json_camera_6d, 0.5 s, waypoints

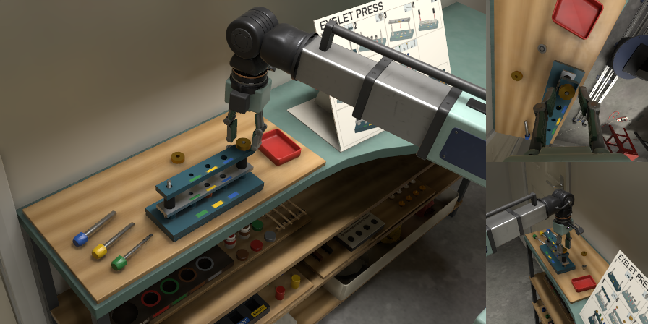R 2 -48 1123, -6 75 66, 90 32 -28, 40. Camera 842, 7 -75 -66
{"arm": {"position": [0.002, -0.048, 1.123], "rotation": [0.423, -0.578, 0.698, 0.904, 0.323, -0.280], "gripper": 0.040}}

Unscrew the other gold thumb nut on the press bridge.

{"arm": {"position": [0.002, -0.042, 1.127], "rotation": [0.423, -0.578, 0.698, 0.904, 0.324, -0.280], "gripper": 0.040}}
